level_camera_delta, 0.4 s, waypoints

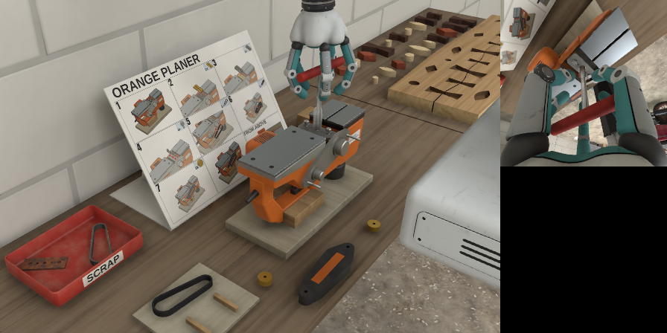R 130 443 961, 6 99 -9, 68 -11 -73, 53, tips 0 -35 147, 32 -10 146, 21 28 147, -20 27 146, -32 -11 147. Base. Camera 698, 0 54 84, 100 0 0

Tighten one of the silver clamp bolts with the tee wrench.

R499497501500500500502t500499500i502499500m500501500r499501500l498500500 B500500500
